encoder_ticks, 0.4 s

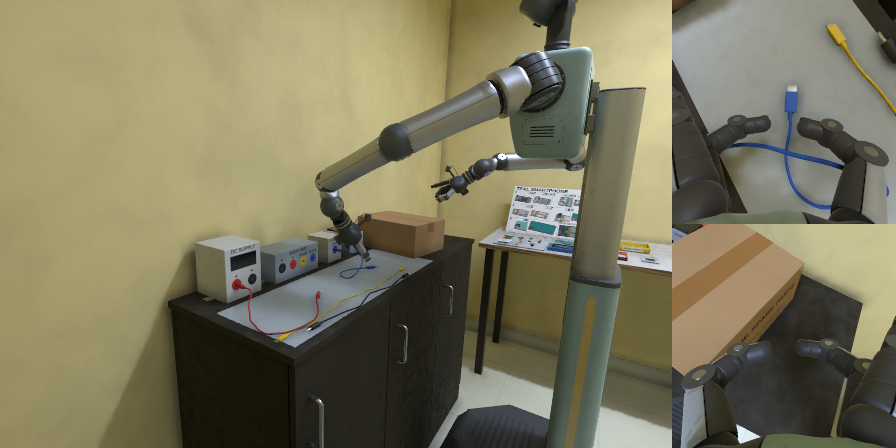R joints -29 53 7 129 -27 -29 133, 493 -303 1062, 75 25 -61, 46 -86 21, 21, tips 0 -20 129, 23 102 129, 0 18 131, -23 103 129. L joints 61 31 -84 43 -73 26 61, 543 221 906, -21 -55 -81, -82 55 -16, 24, tips 0 22 129, 23 -100 132, 0 -20 131, -23 -100 132. Torso joints 924. Base. Camera -94 1273 1270, 57 -79 -20, -81 -59 1
1721,2656,2124,3510,1744,1715,3567,21,0,-20,129,23,102,129,0,18,131,-23,103,129,2747,2403,1087,2542,1217,2339,2741,24,0,22,129,23,-100,132,0,-20,131,-23,-100,132,924,0,0,2048

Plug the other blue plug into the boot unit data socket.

1723,2655,2123,3509,1743,1715,3567,22,0,-20,129,23,102,130,0,18,131,-23,102,129,2747,2403,1086,2540,1217,2339,2741,24,0,22,129,23,-103,128,0,-20,131,-23,-103,128,924,0,0,2048
